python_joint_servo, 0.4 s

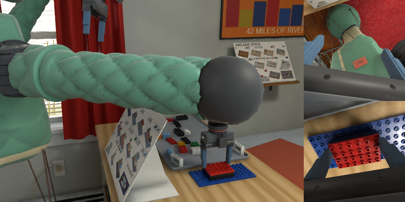R joints 94 69 -113 114 -98 70 -24, 669 -411 848, 0 0 -100, 94 -34 0, 88. L joints 142 23 -99 127 149 -65 42, 364 -90 1311, -21 -15 -97, -72 -65 26, 110. Torso joints 674. Base. Camera -42 -1020 1336, 55 79 -27, 82 -58 -2
right.servo_j([1.636, 1.201, -1.978, 1.996, -1.709, 1.228, -0.412])
right.gripper.move(0.088)
left.servo_j([2.482, 0.396, -1.721, 2.225, 2.601, -1.140, 0.726])
left.gripper.move(0.110)
torso.move(0.674)
base.move(0.000, 0.000, 0.000)

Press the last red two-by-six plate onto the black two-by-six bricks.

right.servo_j([1.606, 1.189, -1.982, 1.973, -1.715, 1.199, -0.420])
right.gripper.move(0.079)
left.servo_j([2.478, 0.394, -1.723, 2.218, 2.600, -1.143, 0.722])
